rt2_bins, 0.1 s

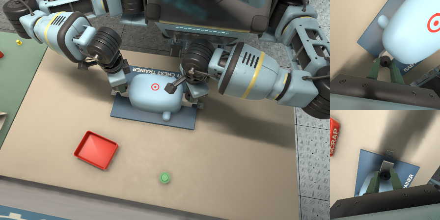R 357 -248 76, 1 0 -100, -87 -49 -1, 28. L 354 -5 75, -1 0 -100, -87 -50 0, 27. Base. Camera 692 -25 741, -37 -8 -92, -17 99 -2

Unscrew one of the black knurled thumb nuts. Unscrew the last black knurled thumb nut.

0 129 128 128 128 128 136 211 128 128 128 128 128 135 212 128 128 128
